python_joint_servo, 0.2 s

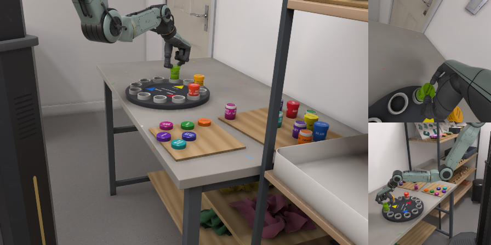R joints -5 24 73 -10 -61 16, 743 44 883, 0 0 -100, 99 -16 0, 21, tips 22 28 130, 23 82 131, 8 54 76, -13 52 67. Torso joints 753. Base. Camera -564 -766 1273, 80 46 -39, 51 -86 3
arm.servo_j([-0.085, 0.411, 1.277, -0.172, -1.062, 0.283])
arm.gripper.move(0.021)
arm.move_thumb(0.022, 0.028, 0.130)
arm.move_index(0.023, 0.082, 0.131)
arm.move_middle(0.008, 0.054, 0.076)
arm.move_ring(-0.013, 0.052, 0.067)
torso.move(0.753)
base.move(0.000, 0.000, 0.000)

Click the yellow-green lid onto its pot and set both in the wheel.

arm.servo_j([-0.086, 0.411, 1.236, -0.178, -1.020, 0.293])
arm.gripper.move(0.007)
arm.move_thumb(0.023, 0.047, 0.121)
arm.move_index(0.026, 0.065, 0.123)
base.move(0.000, 0.000, 0.001)
